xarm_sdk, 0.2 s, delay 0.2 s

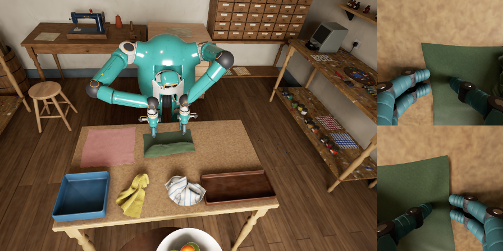R 358 -101 16, 0 0 -100, -100 1 0, 24, tips 0 -20 144, 12 20 145, -12 21 146. L 343 78 16, 0 -1 -100, 100 1 0, 26, tips 0 22 144, 12 -22 145, -12 -21 145. Base. Camera 1316 -81 1000, -71 14 -69, 13 99 7
right.set_servo_cartesian([358.3, -101.2, 15.6, 180.0, 0.2, -90.3])
right.set_gripper_position(159)
right.move_thumb(0.0, -19.9, 144.1)
right.move_index(11.5, 20.3, 145.5)
right.move_middle(-11.5, 21.5, 145.5)
left.set_servo_cartesian([343.2, 78.3, 15.7, -180.0, 0.8, 90.4])
left.set_gripper_position(177)
left.move_thumb(0.0, 21.9, 144.2)
left.move_index(11.5, -22.2, 145.4)
left.move_middle(-11.5, -20.8, 145.4)
base.move(0.0, 0.0, 0.0)

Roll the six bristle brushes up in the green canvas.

right.set_servo_cartesian([360.8, -101.6, 12.2, 179.7, 0.1, -90.3])
right.set_gripper_position(23)
right.move_thumb(0.0, -8.5, 140.9)
right.move_index(11.5, 10.6, 143.3)
right.move_middle(-11.5, 12.8, 143.8)
left.set_servo_cartesian([345.6, 77.9, 12.5, -179.7, 1.0, 90.3])
left.set_gripper_position(38)
left.move_thumb(0.0, 9.8, 140.8)
left.move_index(11.5, -11.8, 143.3)
left.move_middle(-11.5, -12.6, 143.7)
base.move(0.1, 0.0, 0.0)
